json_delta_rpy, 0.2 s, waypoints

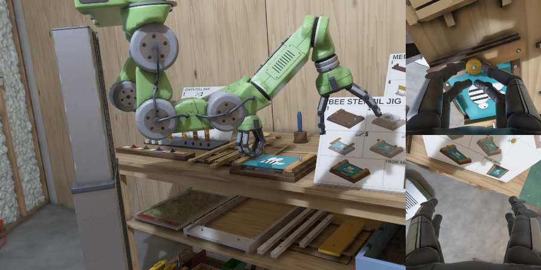R 580 -197 246, 34 0 -94, 83 -47 30, 126, tips 18 -74 147, 18 74 147, -18 74 147, -18 -74 147. L 434 270 62, 0 0 -100, 93 37 0, 24, tips 18 20 147, 18 -19 147, -18 -9 143, -18 9 143. Base. Camera 33 -1184 461, 14 97 -20, 98 -17 -10

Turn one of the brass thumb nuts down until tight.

{"right": {"position": {"x": -0.1, "y": -0.1, "z": 0.3}, "thumb": {"thumb_x": 0.0, "thumb_y": 0.1, "thumb_z": 0.0}, "index": {"index_x": 0.0, "index_y": -0.1, "index_z": 0.1}, "middle": {"middle_x": 0.0, "middle_y": -0.1, "middle_z": 0.1}, "ring": {"ring_x": 0.0, "ring_y": 0.2, "ring_z": 0.1}}, "left": {"position": {"x": -8.6, "y": -1.0, "z": 0.4}, "rotation": {"roll": 0.0, "pitch": 0.1, "yaw": -28.5}, "grip": 0.06, "thumb": {"thumb_x": -0.1, "thumb_y": -7.8, "thumb_z": -2.3}, "index": {"index_x": 0.0, "index_y": 11.6, "index_z": -4.0}, "middle": {"middle_x": 0.0, "middle_y": 0.5, "middle_z": -0.4}, "ring": {"ring_x": 0.0, "ring_y": -0.5, "ring_z": -0.2}}, "base": {"forward": -0.1, "left": 0.0, "turn_left": 0.0}}
